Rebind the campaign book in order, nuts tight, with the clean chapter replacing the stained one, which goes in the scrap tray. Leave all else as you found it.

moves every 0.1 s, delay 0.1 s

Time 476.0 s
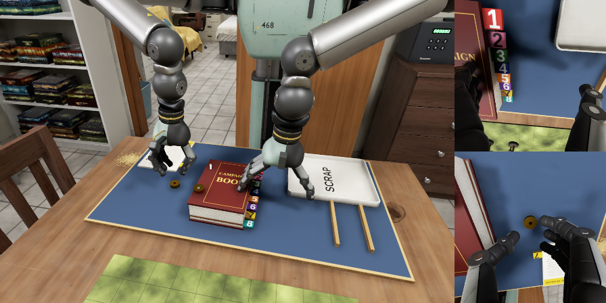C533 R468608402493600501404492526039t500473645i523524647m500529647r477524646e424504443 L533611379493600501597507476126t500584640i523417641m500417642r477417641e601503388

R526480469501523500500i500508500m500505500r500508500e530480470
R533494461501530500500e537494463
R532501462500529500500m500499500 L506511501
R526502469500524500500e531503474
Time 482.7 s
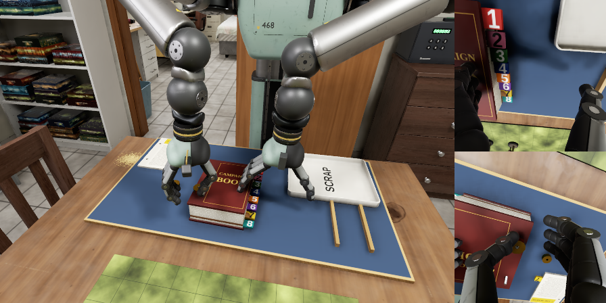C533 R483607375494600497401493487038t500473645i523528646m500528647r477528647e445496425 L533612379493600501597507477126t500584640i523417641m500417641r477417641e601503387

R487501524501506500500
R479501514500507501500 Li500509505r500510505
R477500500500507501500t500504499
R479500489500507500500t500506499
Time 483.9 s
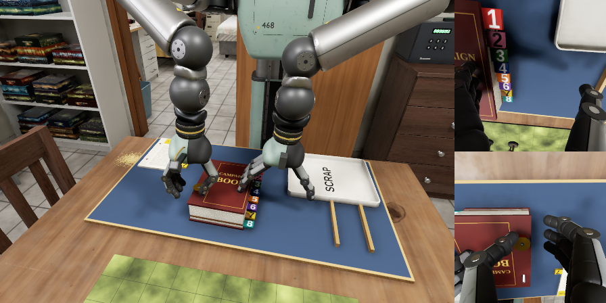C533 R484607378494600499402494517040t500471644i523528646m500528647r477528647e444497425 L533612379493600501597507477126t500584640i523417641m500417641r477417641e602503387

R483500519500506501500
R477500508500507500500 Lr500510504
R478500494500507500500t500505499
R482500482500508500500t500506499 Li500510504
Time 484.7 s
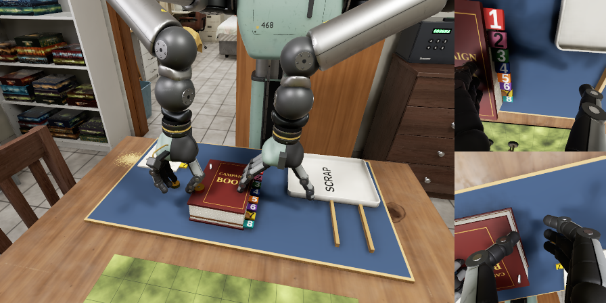C533 R476607379493600501407494537035t500475644i523528646m500528647r477528647e440499428 L533611379493600501597507477126t500584640i523418641m500418642r477418642e601503388

R521499513500507500500t500493501 Li500508504
R515500524500506500500t500494501
R502500527500506500500 Lr500509504
R490500523500506500500
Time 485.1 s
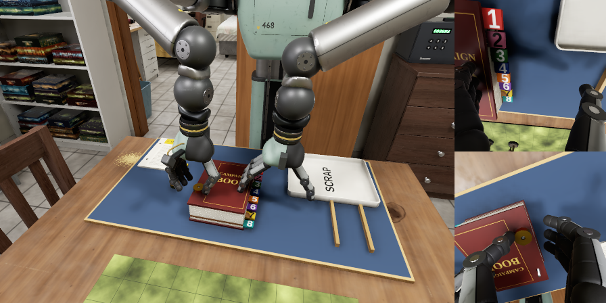C533 R485607382493600501412493546044t500467646i523528646m500528647r477528647e442500426 L533612379493600501597507476126t500584640i523417641m500417641r477417641e602503387

R481500512501507500500t500503499e485498512
R477500501501507500500t500505499e490497509
R479500487500507501500t500506499
R487499476499508501500t500504499
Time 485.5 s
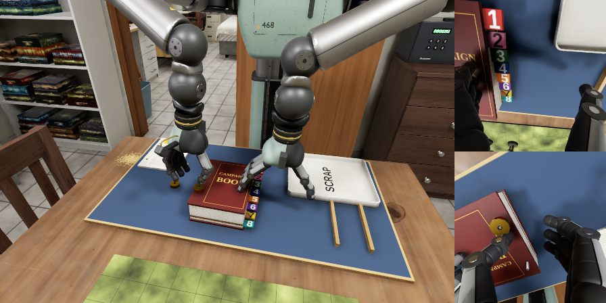C533 R479607389494600503416493554043t500468645i523528646m500528647r477528647e437500431 L533612379493600500597506477126t500584640i523417641m500417641r477417641e601503388

R503500476499508500500
R515500482500508500500
R523500494500507500500t500494501
R525500505500507500500t500493502 Lr500508504
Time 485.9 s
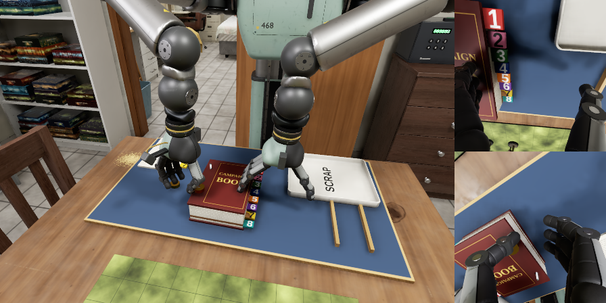C533 R478607380494600503423493563035t500476643i523528646m500528647r477528647e440500428 L533612379493600501597507477126t500584640i523417641m500417641r477417641e602503387

R521500518500506500500t500494502
R510500525500506500500t500498501
R496500524500506500500t500501500
R485500518500506500500t500503500
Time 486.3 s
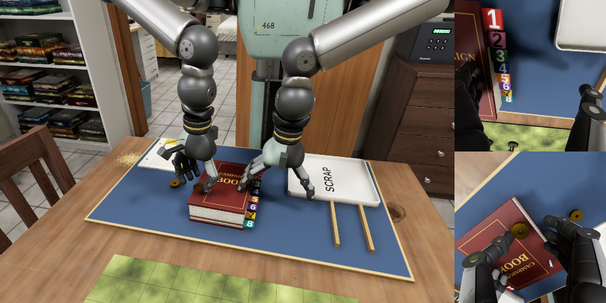C533 R486607384494600503429493570044t500466646i523528646m500528647r477528647e441501427 L533612379493600501597507477126t500584640i523417641m500417641r477417641e601503387

R479500507501507500500t500505499 Lm500509504
R476500495500508501500t500507499
R479500482499509502500t500508499
R485500474499510502500t500509498 Lr500510505
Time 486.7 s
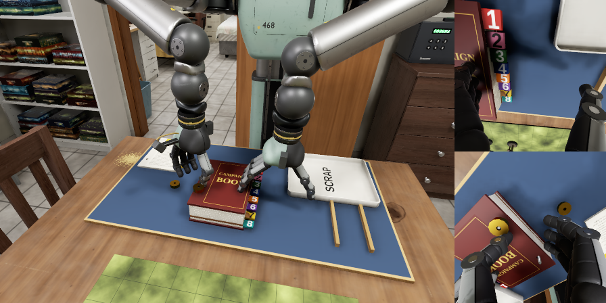C533 R482607390496600505435493575046t500464646i523528646m500528647r477528647e436502431 L533612379493600500597507477126t500584640i523416641m500416641r477416641e601503388

R505500475499509500500 Li500511505
R519500484500509500500t500495501
R528499497500508500500t500490503 Lm500509504
R532499508499506499500t500484505
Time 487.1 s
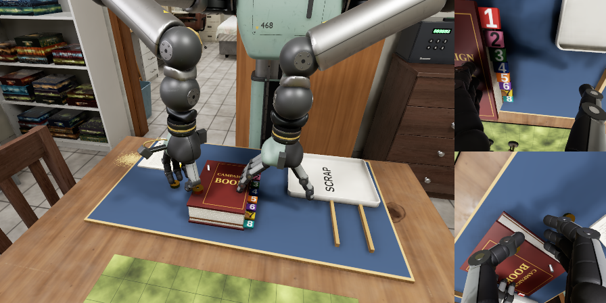C533 R478607382494600505445493583028t500483641i523528646m500528647r477528647e440503428 L532612379494600501597506477126t500584640i523417641m500417641r477417642e601503387

R530500518500504498500t500477507
R516501519500505499500t500470508e496500503 Lr500507503
R495504516500506500500t500471506
R482501511500507500500t500491501
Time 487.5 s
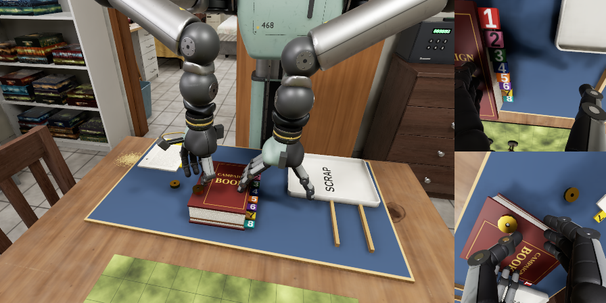C533 R487606387495600505453493588031t500479643i523528646m500528647r477528647e440503427 L533612379493600500597507477126t500584640i523417641m500418641r477418642e601503388

R479500502500507500500t500502499 Li500511505
R478499489500508501500t500507499
R489500478500508500500t500503500 Li500512505m500510505
R503501476500507500500
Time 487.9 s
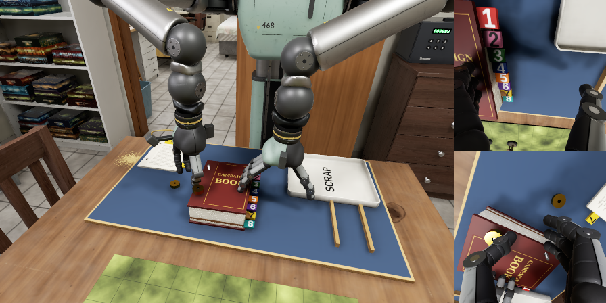C533 R481607391496600505462493592041t500470645i523528646m500528647r477528647e435503431 L533612379494600500597506477126t500584640i523416641m500416641r477417641e601503388

R517500482500507500500e520497484 Li500511505
R526499488500506500500t500494501e523492483
R525500488500503499500t500491501e521495485
R524501488t500489502
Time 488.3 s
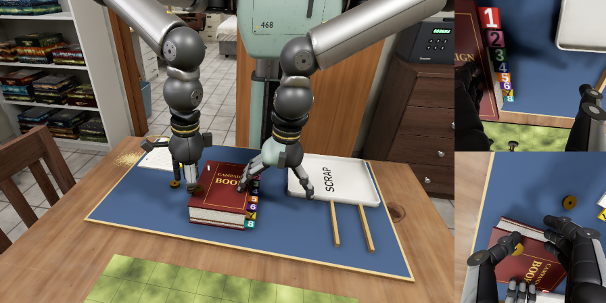C533 R480607383495600507474492596033t500478644i523528646m500528647r477528647e441502427 L533611379493600500597506477126t500584640i523418641m500418642r477418642e601503387

R515501494t500494501 Lr500506503
Rt500497500 Lm500507504r500506503
Rt500499500 Li500510505
Rt500501500 Li500511505
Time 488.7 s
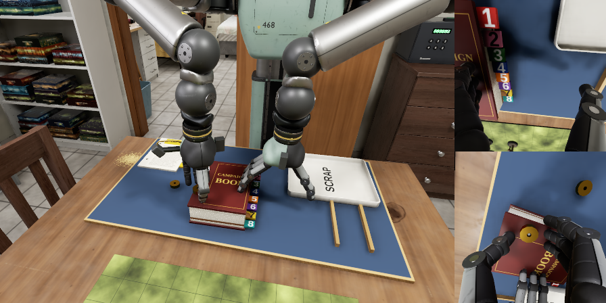C533 R487607379496600507475493596044t500467645i523528646m500528647r477528647e446502423 L533612379493600500597507477126t500584640i523416641m500416641r477417641e601503388

Rt500502500 Lm500509504
Rt500503500
hold
Rt500503500 Lm500509504
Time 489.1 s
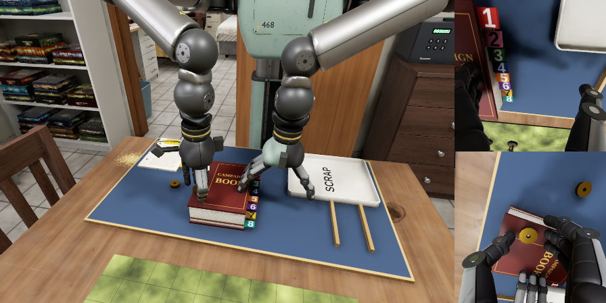C533 R487607379497600506475493596042t500469645i523528646m500528647r477528647e445502424 L533612379493600501597507477126t500584640i523416641m500417641r477417641e601503388

Li500512505m500510504
Rt500502499
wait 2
R500500497t500504500i500497500m500496500r500497500
R500500495499500500500t500507500i500493500m500493500r500493500 Lm500509504
R501500496t500510500i500490500m500490500r500490500 Li500511505
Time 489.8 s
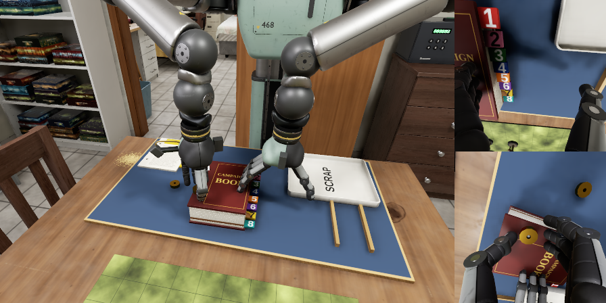C533 R487607378497600506475493596038t500472645i523528646m500528647r477528647e446502423 L533612379493600500597507477126t500584640i523417641m500417641r477417641e601503387

Rt500502500i500499500m500498500r500499500
Rt500512496i500495498m500493498r500495498
R501500499500496500500t500523490i500489496m500486495r500489496
R502500500500480500500t500530483i500484494m500481493r500483494 Li500511506
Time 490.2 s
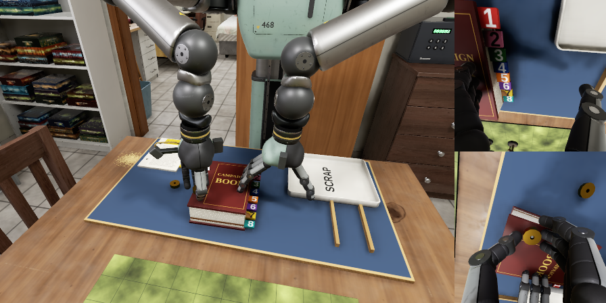C533 R487607377497600506475494597026t500479644i523521646m500523647r477521646e446502423 L533612379493600500597507477126t500584640i523417641m500417641r477417641e601503387

R502499501500464500500t500521489i500490497m500483494r500490497
R501499502500456500500t500519491i500494499m500478493r500494499
R500498503500454500500t500520490i500496499m500474491r500496499
R500499503500454501500t500523488i500495498m500472490r500495498e504487500 Li500513505m500509505
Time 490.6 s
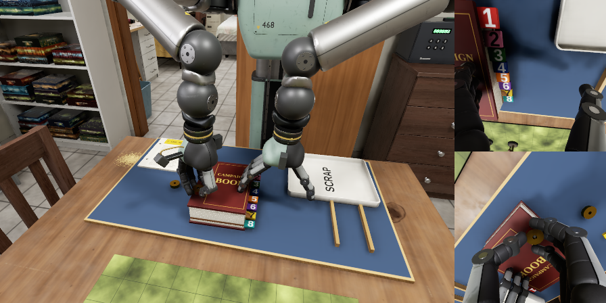C533 R488608377495600504441494580020t500487641i523508642m500525647r477507642e448500422 L533612379493600501597507477126t500584640i523416641m500417641r477417641e601503387

R500499503499453501500i500497499m500473491r500497499
R499498503500454500500t500522490i500498500r500498500
R498499502500454500500t500519491i500500501r500500501
R497499502500453500500t500516493i500501501m500473491r500502501e494498504
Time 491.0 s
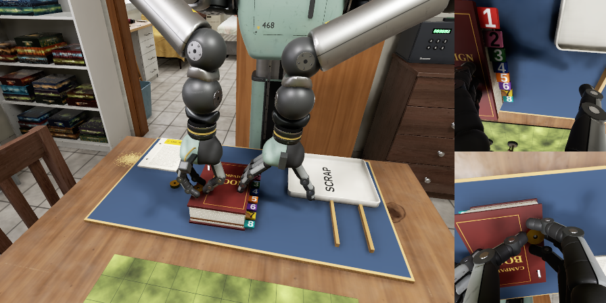C533 R488607378493600500401494516020t500488642i523503641m500525647r477503641e449495423 L533612379493600501597507477126t500584640i523417641m500417641r477417641e601503388

R497499501499457500500t500512495i500503502m500479494r500504502
R497497500499474500500t500509497i500505503m500482495r500505503
R497495499500490500500t500506498i500506503m500484496r500506503
Rt500504498i500506502m500486496r500506502 Lm500509504
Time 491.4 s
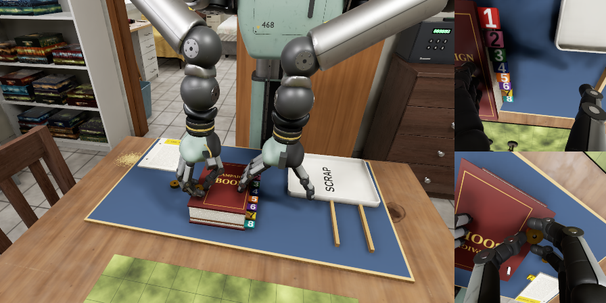C533 R488607379495600496409494459020t500486643i523506643m500524648r477506643e447493424 L533611379493600501597507477126t500584640i523417641m500417642r477417641e601503388

Rt500502499i500506502m500488497r500505502
R499497499t500502499i500505501m500490497r500505501
Ri500504501m500490497
R500497500t500506498i500501500m500490497r500501500
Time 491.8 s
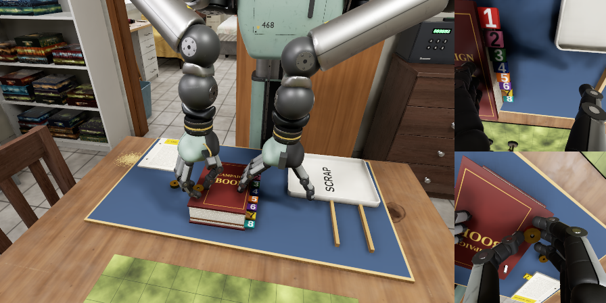C533 R487606378495600496410494458022t500482645i523513645m500522648r477513645e447492425 L533612379493600501597507477126t500584640i523417641m500417642r477417641e601503388

R501491500t500509496i500499499m500489496r500499499
R500485501t500512495i500497499m500488496r500497499 Lr500506503
R492485503500504500500t500509496i500498499m500491497r500498499
R482489506500508500500t500494503i500503502m500503502r500503502 Lm500509503
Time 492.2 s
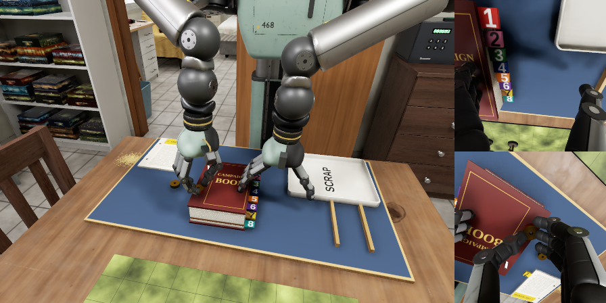C533 R487603378495600496410494458007t500488642i523513645m500513645r477513645e446490426 L533612379493600501597507477126t500584640i523417641m500417642r477417641e601503387

R469495509500513500500t500492504
R475499508500510500500
R491500504500504500500
Lm500508504
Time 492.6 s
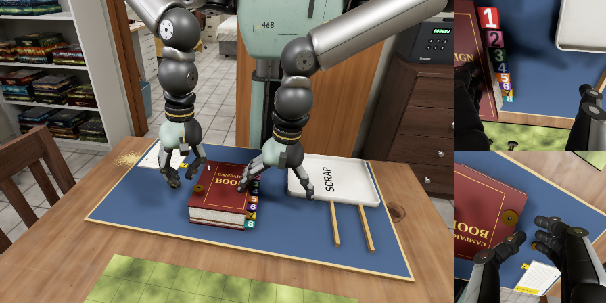C533 R477600381495600496404494471013t500484644i523515647m500515646r477515647e439489432 L533612379493600501597507477126t500584640i523417641m500418641r477417641e601503387

hold
L501500500500500500500
hold
Lm500505503r500503502
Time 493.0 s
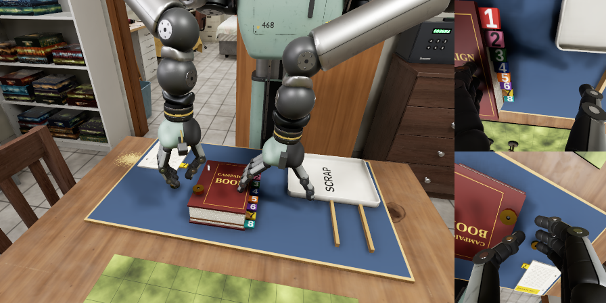C533 R477600381494600496404494472015t500483645i523516647m500516646r477516647e439489432 L533611379491600501597510477126t500584640i523421643m500420643r477419643e604503387

Li500504502m500500501r500498500
Li500503501m500499500r500497499
R500499501500501500500t500497500i500502500m500502500r500502500 Li500502501m500498499r500497498
R502500500500505500500t500494500i500506500m500506500r500506500 Li500501501m500497499r500497498
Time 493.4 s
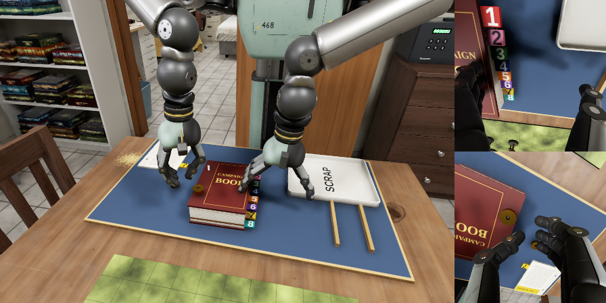C533 R477600381494600496404494472015t500483645i523516647m500516646r477516647e439489432 L533611379491600501597509477126t500584640i523423644m500422644r477420644e603503387

R504500500500510500500t500491500i500509500m500509500r500509500 Li500500501m500497498
R506500500500518500500t500489500i500511500m500511500r500511500 Li500499500m500497498r500498499
R508499499500525500500t500488500i500511500m500511500r500511500 Lm500497498r500499499
R511499498500533501500t500489500i500510500m500510500r500510500 Li500499499m500497499
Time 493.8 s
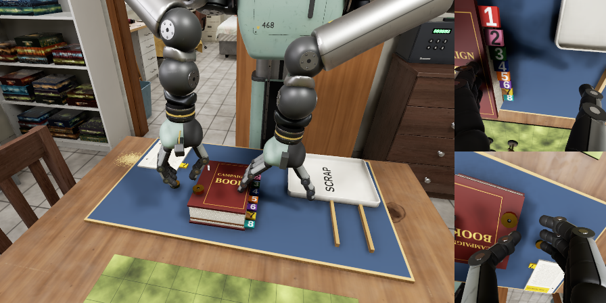C533 R478600381494600497401494488031t500475645i523524647m500524647r477524647e439490431 L533611378492600501597508477126t500584640i523421644m500419642r477417642e603503387

R513500498501540501500 Li500499499m500497499
R514500498501542500500 Li500498499m500499500
R513499498500539500500 Li500498499
R511499499500534501500 Li500498499m500501500
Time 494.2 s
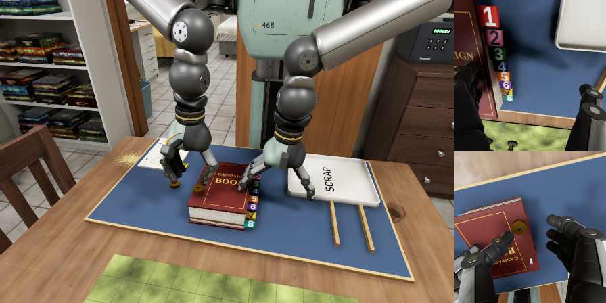C533 R483600380493600502410493542050t500465645i523533647m500533647r477533647e443494427 L533611378492600501597508477126t500585640i523420642m500416641r477417641e603503387

R508500499501526501500e509504493 Li500497498
R506500500501518500500 Lm500501500
R503499500500511500500 Li500497499r500501501
R501499501 Lm500502501
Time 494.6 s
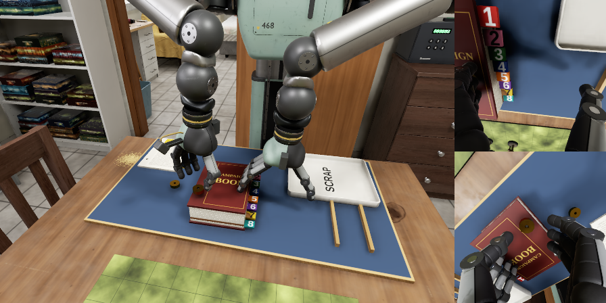C533 R487600379494600506434491575051t500465645i523534647m500534647r477534647e446496424 L533611379492600501597508477126t500585640i523418641m500416641r477416641e602503387

R501499501499501500500
hold
R500499500500500500500
R500500500
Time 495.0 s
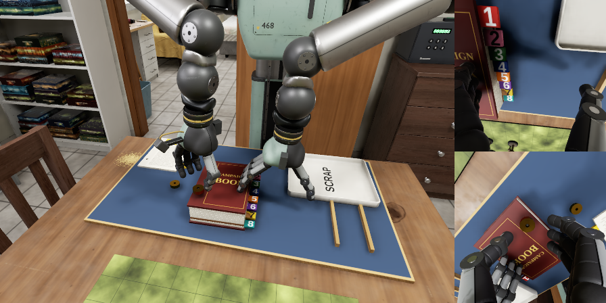C533 R487600379494600506438492578051t500465645i523534647m500534647r477534647e446496424 L533611379492600501597508477126t500585640i523416641m500417641r477417641e602503387

Li500501500m500502501
hold
Li500501501
R501498502
Li500501501
